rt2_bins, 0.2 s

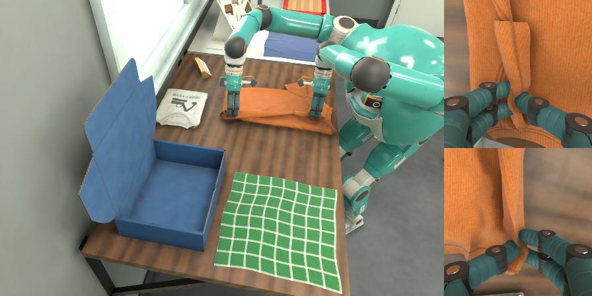R 623 -165 53, 16 23 -96, 33 90 27, 0, tips 0 -6 141, 12 9 145, -12 9 145. L 333 -45 28, 19 24 -95, -59 -74 -31, 0, tips 0 5 142, 12 -10 145, -12 -9 145. Base. Camera 1075 646 825, -32 -62 -72, -89 45 1

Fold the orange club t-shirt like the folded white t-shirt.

0 128 124 130 141 122 117 255 128 128 128 128 128 128 128 128 128 127 128 129 136 120 128 254 128 128 128 128 128 128 128 128 128 128 128 128
